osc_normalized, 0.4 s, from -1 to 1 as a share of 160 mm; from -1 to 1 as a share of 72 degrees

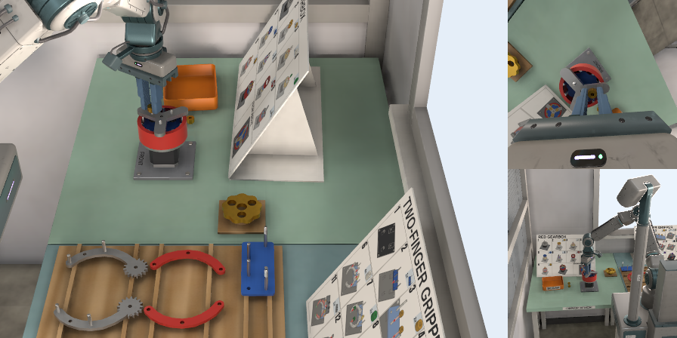R 411 339 132, 1 0 -100, -85 52 -1, 17. Base. Camera 632 -1022 1104, -1 77 -64, 100 1 0

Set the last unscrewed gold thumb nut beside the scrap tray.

[0.001, -0.002, 0.023, 0.000, 0.000, 0.000, 0.83, 0.000, 0.000, 0.000]
